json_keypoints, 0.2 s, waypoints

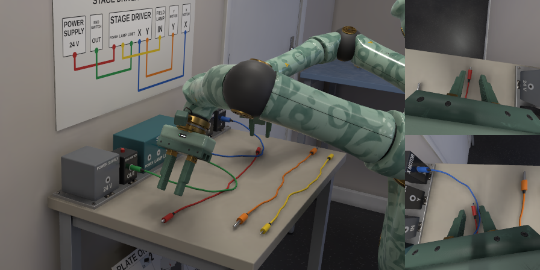R 549 -197 66, 15 -48 -86, -95 -31 1, 32. L 552 281 72, 5 49 -87, 100 -8 1, 32. Base. Camera 30 1181 541, 43 -84 -32, -88 -47 6
{"right": {"points": [530.6, -138.9, 169.2, 573.5, -188.8, 65.5, 523.8, -205.0, 65.9]}, "left": {"points": [546.1, 221.7, 175.9, 578.1, 278.7, 71.9, 525.9, 283.1, 71.5]}, "base": [0.0, 0.0, 0.000]}

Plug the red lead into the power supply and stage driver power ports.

{"right": {"points": [533.4, -138.7, 151.5, 574.0, -190.4, 47.8, 523.6, -204.4, 48.2]}, "left": {"points": [551.3, 223.5, 154.9, 577.9, 283.4, 51.1, 525.6, 283.7, 51.0]}, "base": [0.4, -0.1, 0.001]}
